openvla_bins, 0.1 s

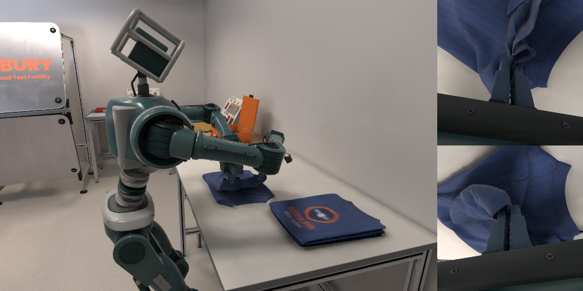R 186 139 1240, -20 80 56, -1 57 -82, 4. L 54 151 1205, 3 78 63, 53 52 -67, 4. Base. Camera 581, -1 -96 -28

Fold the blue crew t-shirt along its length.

129 133 128 130 129 130 0 129 133 127 130 127 127 0 128 128 128
